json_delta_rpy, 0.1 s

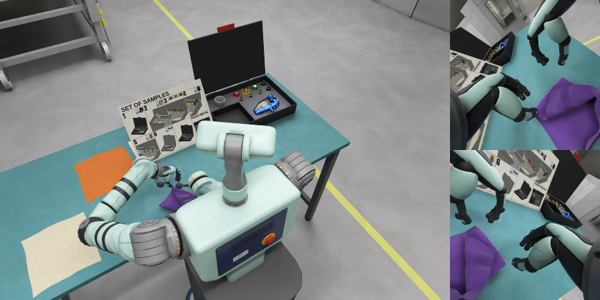R 351 -34 80, 13 13 -98, 75 -66 1, 27, tips 13 20 104, 18 59 105, 4 60 105. L 423 41 77, -14 -6 -99, -36 93 -1, 28, tips 13 -20 104, 18 -59 105, 3 -60 105. Base. Camera -369 263 1180, 57 -34 -75, -52 -85 0

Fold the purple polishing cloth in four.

{"right": {"position": {"x": 1.5, "y": 3.9, "z": -7.5}, "rotation": {"roll": 0.0, "pitch": -0.3, "yaw": -1.0}, "grip": 0.29, "thumb": {"thumb_x": 0.0, "thumb_y": -6.8, "thumb_z": 2.0}, "index": {"index_x": 0.0, "index_y": 4.9, "index_z": 1.0}, "middle": {"middle_x": 0.0, "middle_y": 1.2, "middle_z": 1.0}}, "left": {"position": {"x": 3.0, "y": -2.9, "z": -5.5}, "rotation": {"roll": -0.6, "pitch": 0.7, "yaw": -0.9}, "grip": 0.30, "thumb": {"thumb_x": -1.0, "thumb_y": 7.7, "thumb_z": 1.0}, "index": {"index_x": 0.0, "index_y": -3.8, "index_z": 1.0}, "middle": {"middle_x": 1.0, "middle_y": -2.4, "middle_z": 0.0}}}
